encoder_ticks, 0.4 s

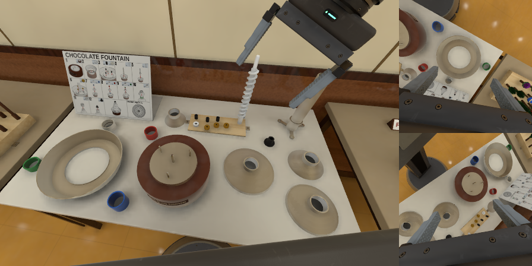R joints 134 46 -87 126 -63 45 -130, 371 -155 467, 0 46 -89, 60 71 37, 110. L joints -14 140 19 105 -72 46 128, 426 458 428, 0 0 -100, 0 100 0, 110. Torso joints 671. Base. Camera 126 -7 640, 62 -6 -78, -9 -100 0
3575,2569,1060,3478,1326,2561,574,110,1886,3646,2268,3239,1231,2568,3504,110,671,0,0,2048

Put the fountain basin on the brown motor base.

3527,2822,1027,3443,1340,2512,731,110,1886,3646,2268,3239,1231,2568,3504,110,671,0,0,2048
